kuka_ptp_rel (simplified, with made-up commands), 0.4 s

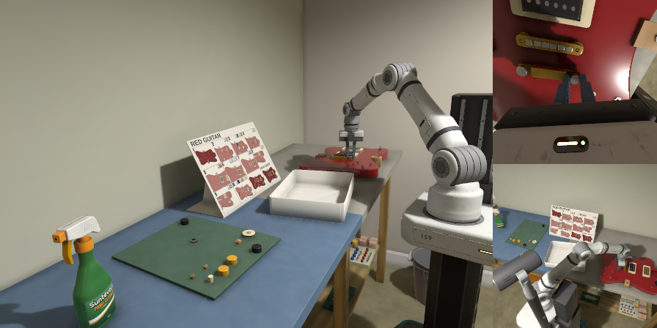R joints 127 45 75 0 60 -151, -331 -519 78, 0 0 -100, -41 91 0, 17. Torso joints 514. Base. Camera 1204 181 501, -71 -65 -26, -66 75 -5

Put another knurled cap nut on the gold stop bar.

PTP_REL {A1 -0.10, A2 0.09, A3 -0.17, A4 -0.20, A5 0.20, A6 48.68}
GRIP(11.8)
